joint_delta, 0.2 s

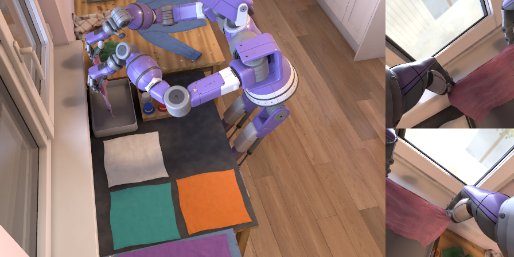R joints 79 37 -38 96 33 -78 35, 647 -209 255, 22 1 -97, 97 -1 22, 0, tips 19 50 121, 23 59 127, 4 47 122, -13 47 122. L joints 100 14 -71 84 30 -81 63, 649 -15 253, 22 0 -97, -97 1 -22, 0, tips 13 -42 124, 22 -53 126, 3 -51 125, -12 -47 122. Torso joints 454. Base. Camera 519 1186 1392, -14 -61 -78, -97 23 -1

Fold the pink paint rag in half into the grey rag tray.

R490489493472477540495500t502531479i496469484m501495496r500500500 L487494494471475538502500t509458473i496529484m502512493r500500500
